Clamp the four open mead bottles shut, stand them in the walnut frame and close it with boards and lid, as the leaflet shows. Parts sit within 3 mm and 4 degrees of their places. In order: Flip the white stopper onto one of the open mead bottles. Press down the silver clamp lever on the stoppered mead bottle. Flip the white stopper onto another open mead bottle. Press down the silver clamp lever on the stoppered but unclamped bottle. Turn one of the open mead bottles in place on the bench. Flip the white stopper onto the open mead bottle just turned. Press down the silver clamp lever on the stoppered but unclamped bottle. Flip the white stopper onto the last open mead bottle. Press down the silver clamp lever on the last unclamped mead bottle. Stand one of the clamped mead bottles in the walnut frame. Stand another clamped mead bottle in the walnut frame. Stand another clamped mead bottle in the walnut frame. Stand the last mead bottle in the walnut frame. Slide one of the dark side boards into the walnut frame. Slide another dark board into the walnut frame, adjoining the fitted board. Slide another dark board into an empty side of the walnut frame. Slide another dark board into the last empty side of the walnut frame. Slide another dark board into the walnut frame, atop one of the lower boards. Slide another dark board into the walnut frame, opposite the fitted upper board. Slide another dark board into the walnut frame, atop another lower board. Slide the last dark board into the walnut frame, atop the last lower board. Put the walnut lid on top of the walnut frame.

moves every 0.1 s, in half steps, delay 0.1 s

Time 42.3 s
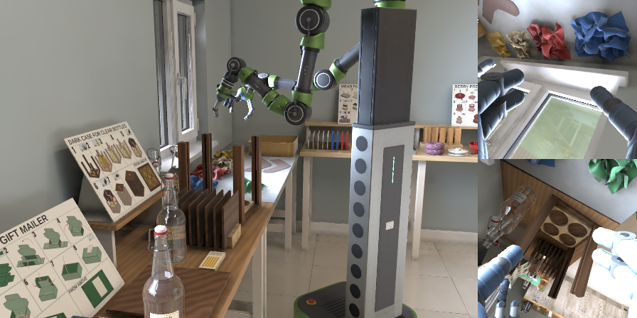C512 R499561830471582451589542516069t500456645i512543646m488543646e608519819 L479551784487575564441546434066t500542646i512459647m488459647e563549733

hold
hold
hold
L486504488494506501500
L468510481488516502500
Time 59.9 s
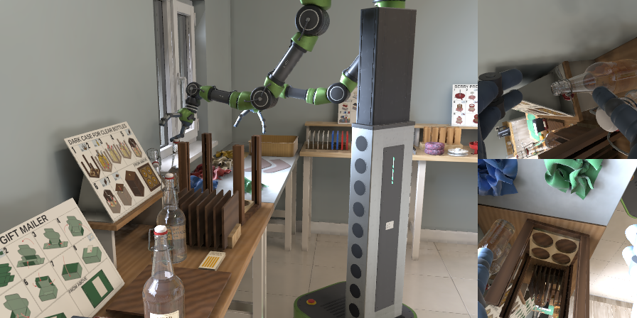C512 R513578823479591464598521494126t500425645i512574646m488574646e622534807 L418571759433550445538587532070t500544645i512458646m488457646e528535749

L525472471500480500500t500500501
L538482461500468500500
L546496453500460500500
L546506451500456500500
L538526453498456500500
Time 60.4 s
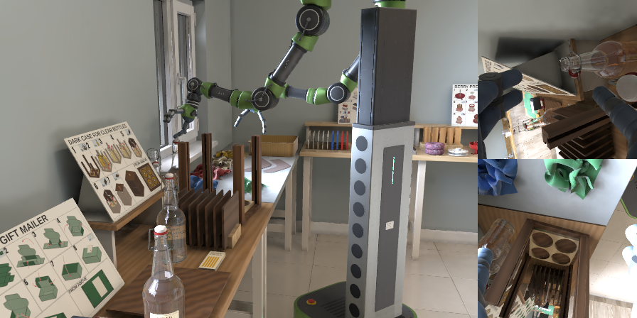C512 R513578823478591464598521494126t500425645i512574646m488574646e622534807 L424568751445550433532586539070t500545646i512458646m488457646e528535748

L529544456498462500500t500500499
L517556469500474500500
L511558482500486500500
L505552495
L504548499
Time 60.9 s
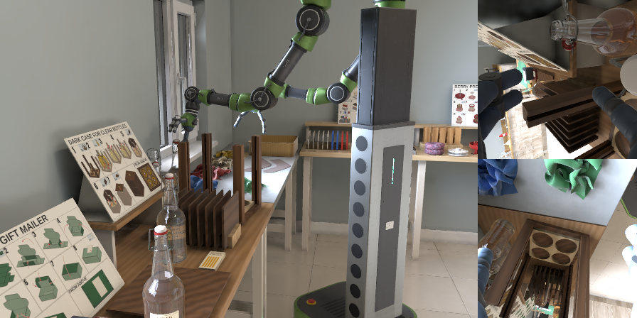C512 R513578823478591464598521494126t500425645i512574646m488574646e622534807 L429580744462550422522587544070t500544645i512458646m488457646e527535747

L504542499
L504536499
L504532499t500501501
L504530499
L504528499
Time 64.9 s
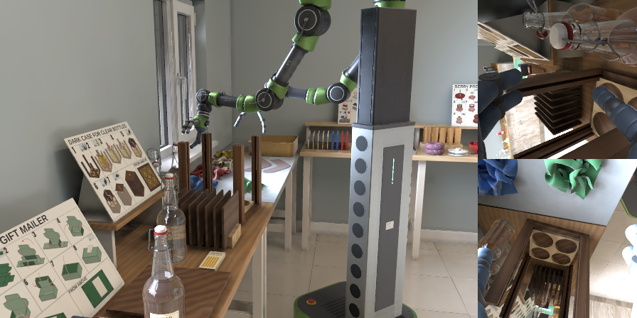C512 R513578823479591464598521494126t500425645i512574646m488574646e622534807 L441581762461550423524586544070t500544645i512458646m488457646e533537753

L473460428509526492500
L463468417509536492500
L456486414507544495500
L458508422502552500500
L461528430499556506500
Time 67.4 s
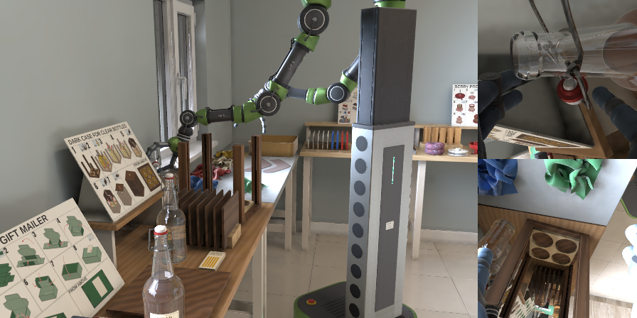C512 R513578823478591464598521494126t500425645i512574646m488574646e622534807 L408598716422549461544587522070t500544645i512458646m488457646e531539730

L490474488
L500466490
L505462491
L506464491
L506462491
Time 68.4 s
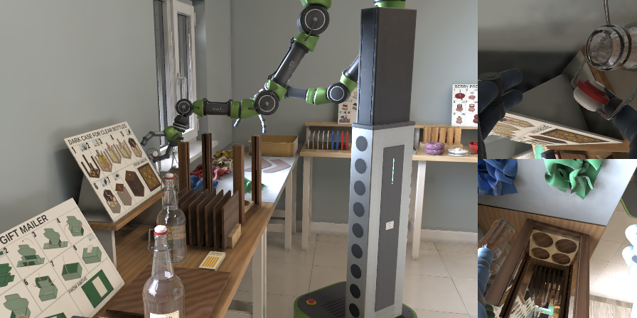C512 R513578823479591464598521494126t500425645i512574646m488574646e622534807 L406584713422549462544587522070t500544645i512458646m488457646e529538729

L499464508
L498464511
L498468513
L497470515
L497476517
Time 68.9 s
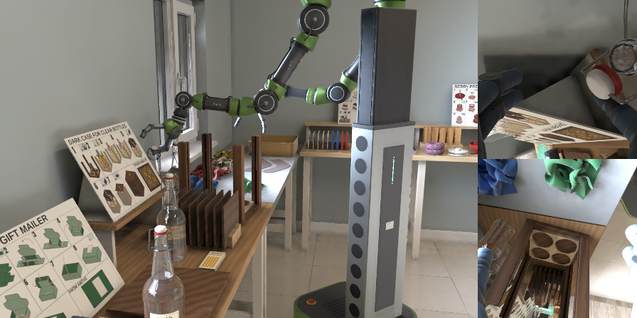C512 R513578823478591464598521494126t500425645i512574646m488574646e622534807 L405578715422549461544587522070t500544645i512458646m488457646e528538729

L495478519
L497482517
L497482515
L500482510
L501478506
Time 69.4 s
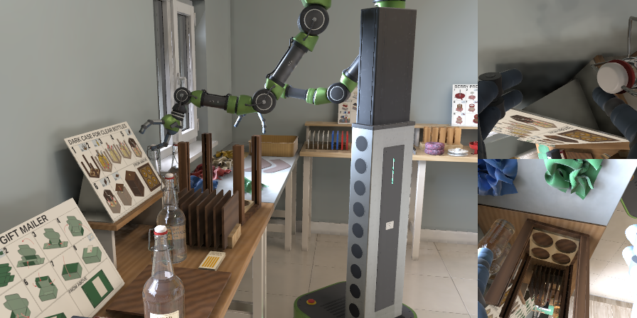C512 R513578823478591464598521494126t500425645i512574646m488574646e622534807 L404574719422549461544587522070t500544645i512458646m488457646e526537731

L500474502
L495468505500502502500
L488466514500504502500
L479474532500508500500
L474486545500512500500
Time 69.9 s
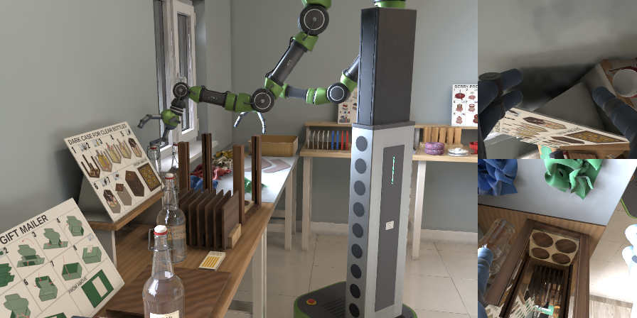C512 R513578823478591464598521494126t500425645i512574646m488574646e622534807 L401568722421549463544587521070t500544645i512458646m488457646e524535732

L466502551500516500500
L466516547500518500500
L468534536500516500500
L474548525500512500500
L484556513500508500500
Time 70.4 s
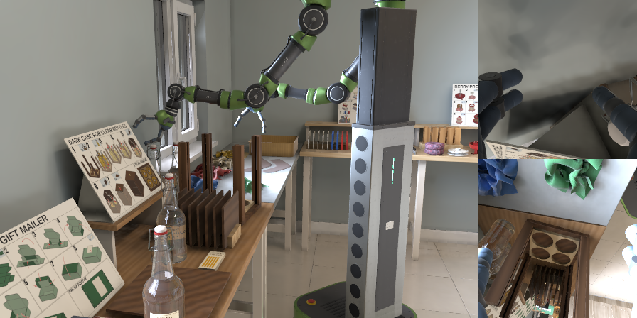C512 R513578823478591464598521494126t500425645i512574646m488574646e622534807 L393573731417549472546587515070t500544645i512458646m488457646e518530734

L495556505
L502550500
L504542499
L504536499
L504534499
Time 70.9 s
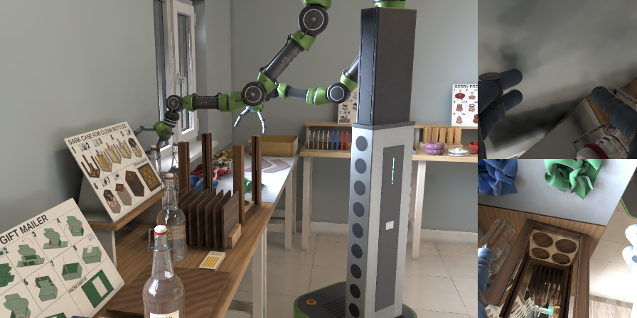C512 R513578823478591464598521494126t500425645i512574646m488574646e622535807 L392584732417549474547587514069t500543645i512458646m488457646e516529734

L506530499t500501500
L506526499t500502500
L506528499
L504528499t500507500
L504530497t500510501
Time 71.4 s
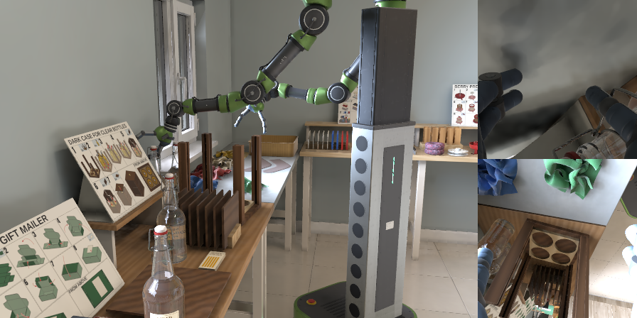C512 R514578823478591464598521494126t500425645i512574646m488574646e622534807 L392589732417549474547587514061t500535645i512458646m488457646e514527735

L502530498t500514501
L504532497t500516501
L506534497t500519501
L506532497t500521501
L508532497500500500500t500523500
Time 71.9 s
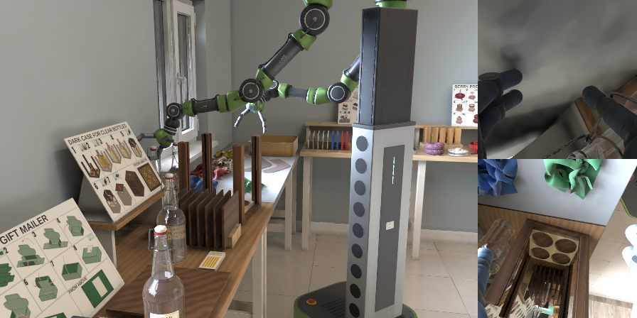C512 R514578823478591464598521494126t500425645i512574646m488574646e621534807 L392591732417549474547587515060t500534645i512458646m488457646e512526735

L507530495t500525500
L509532494t500527499
Lt500528499
Lt500529498
Lt500530497
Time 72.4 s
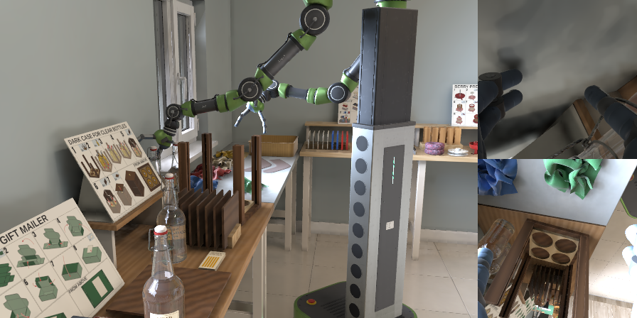C512 R514578823478591464598521494126t500425645i512574646m488574646e621534807 L391592733417549474547587515062t500537646i512458646m488457646e511525735

Lt500531497
Lt500531496
hold
Lt500498500
Lt500489502
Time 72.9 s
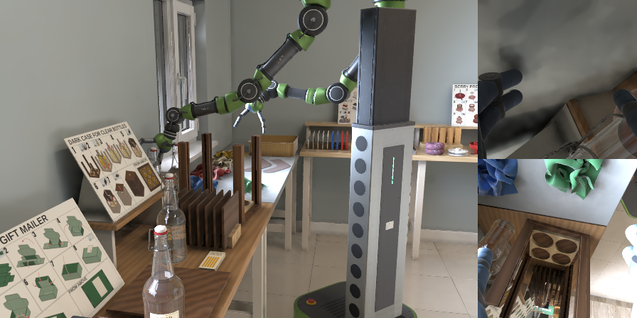C512 R513579823479591464598521494126t500425645i512574646m488574646e622535807 L391596732417550474547587515091t500565643i512458646m488457646e512526735

L508496497t500485502
Lt500486501
L503500495t500488500
Lt500490500
L502498500t500496500
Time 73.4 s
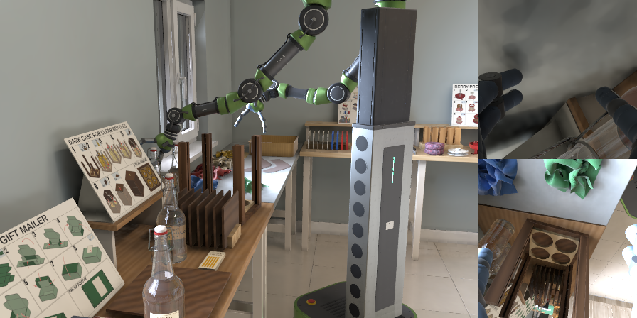C512 R513578823479591464598521494126t500425645i512574646m488574646e622534807 L392597732417549474547587515070t500544645i512458646m488457646e512526735

hold
hold
hold
hold
hold
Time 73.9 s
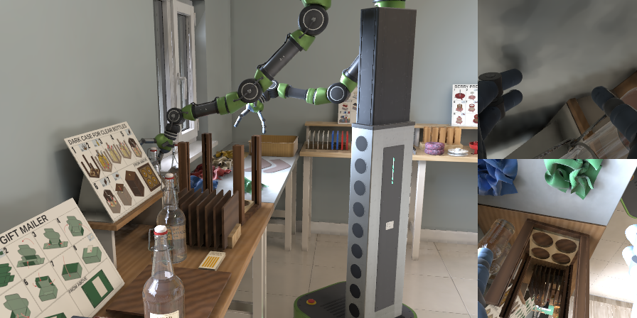C512 R513578823478591464598521494126t500425645i512574646m488574646e622535807 L392596732417549474547587515069t500543645i512458646m488457646e512526735

L513490506t500499500i500501500m500501500
L522482512t500495500i500504500m500504500
L538478518t500499500i500501500m500501500
L546478520m500501500
L563478523
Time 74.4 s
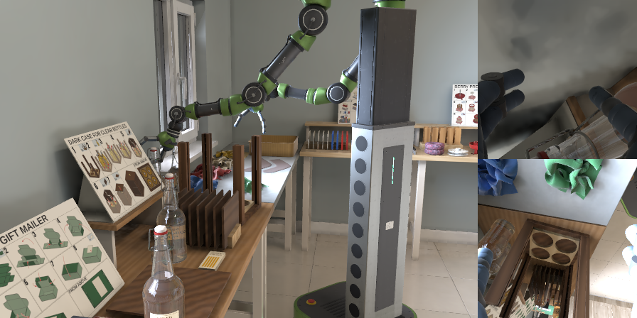C512 R513578823479591464598521494126t500425645i512574646m488574646e622535807 L397594735417549474547587515065t500541645i512459646m488459646e519532735

L574474527
L580452528
L576430525502496500500
L563420513511482496500
L551424501523466490500
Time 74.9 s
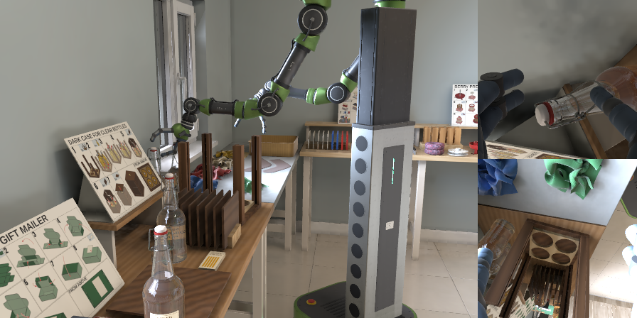C512 R513578823479591464598521494126t500425645i512574646m488574646e622534807 L413583740418551473547586518066t500542645i512459646m488459646e535541736

L538438495532452488500
L530450497538444485500
L523460502538440487500
L518466511538440487500
L515474518536440487500
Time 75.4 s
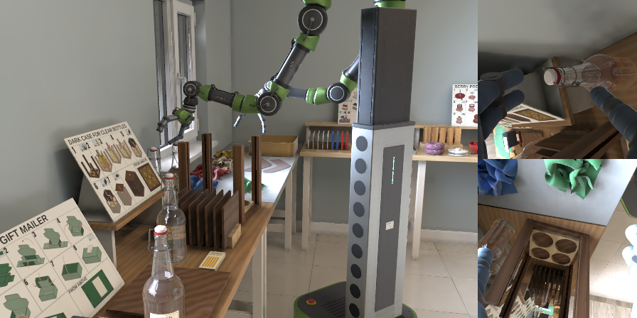C512 R513578823479591464598521494126t500425645i512574646m488574646e622534807 L419573740438567459539572558066t500542645i512459646m488459646e531539736

L514478522537440489500
L513486526537440489500
L512490530537438489500
L510494533537438489500
L510498533535438490500
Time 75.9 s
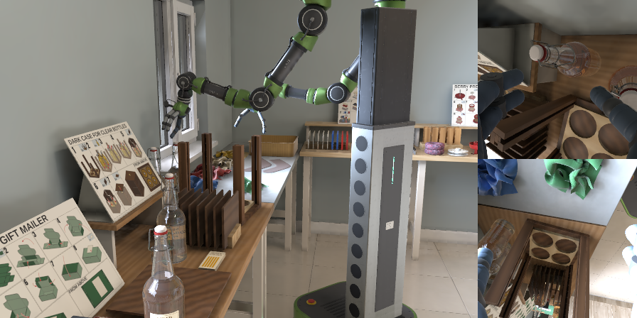C512 R513578823478591464598521494126t500425645i512574646m488574646e622534807 L422570746465583457509549587066t500542645i512459646m488459646e523534738

L510500533535440490500
L510500533535440490500
L510500533535438490500
L512502530535438490500
L510504531535438490500
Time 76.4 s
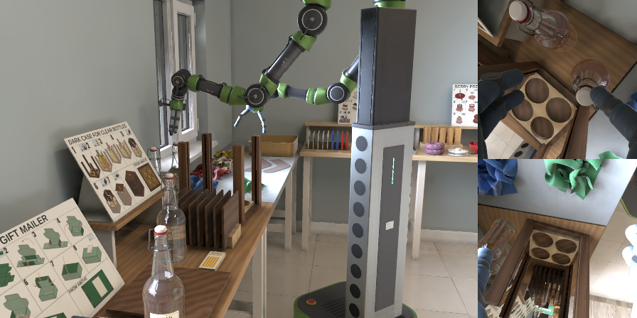C512 R513578823478591464598521494126t500425645i512574646m488574646e622534807 L424571754490595470469525592066t500542645i512459646m488459646e519531739

L509506527535440490500
L507506525535442490500
L507512519531446490500
L506524511521464494500
L507536505
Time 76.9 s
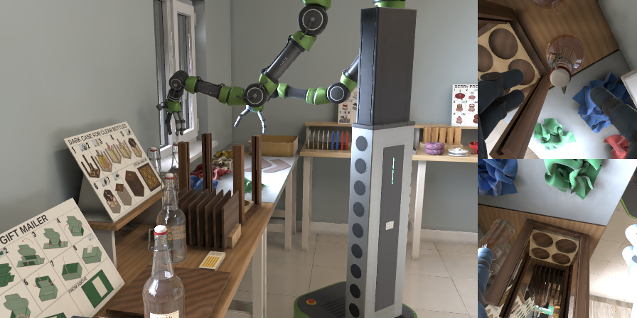C512 R513578823478591464598521494126t500425645i512574646m488574646e622534807 L425574760505600493434509575066t500542645i512459646m488459646e519531737

L504530501
hold
hold
hold
hold
L504510499500498500500t500495500i500504500m500504500
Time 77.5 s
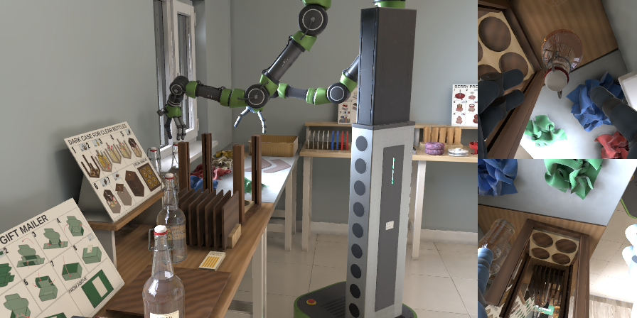C512 R513578823478591464598521494126t500425645i512574646m488574646e622534807 L425578760506600494433508574066t500542645i512459646m488459646e520532737

L504522499i500505500m500505500
L506532499500498500500t500495500i500505500m500505500
L504534499t500495500i500505500m500505500
L504534499t500495500i500505500m500505500
L504532499t500495500i500505500m500505500
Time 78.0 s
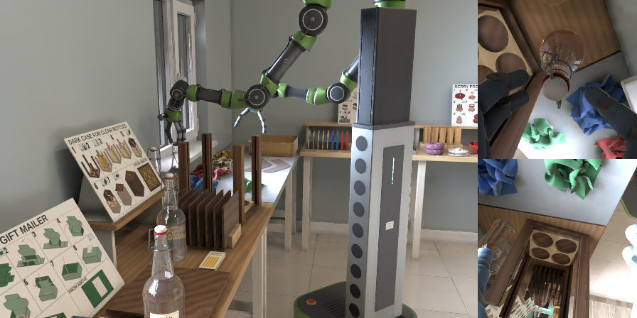C512 R513578823478591464598521494126t500425645i512574646m488574646e622534807 L426585760506600494432508573052t500535645i512466646m488466647e520532737

L504520499t500496500i500505500m500505500
Lt500496500i500505500m500505500
Lt500496500i500505500m500505500
Lt500496500i500505500m500505500
Lt500496500i500505500m500505500
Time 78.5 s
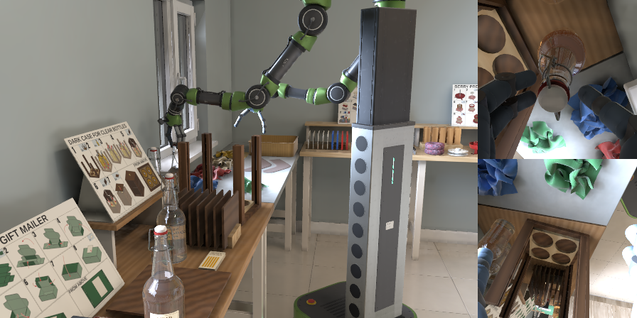C512 R513578823478591464598521494126t500425645i512574646m488574646e622534807 L426588760506600495432508573039t500528645i512473646m488473647e520532737

Lt500496500i500505500m500505500
Lt500496500i500505500m500505500
Lt500496500i500505500m500505500
Lt500496500i500505500m500505500
Lt500496500i500505500m500505500
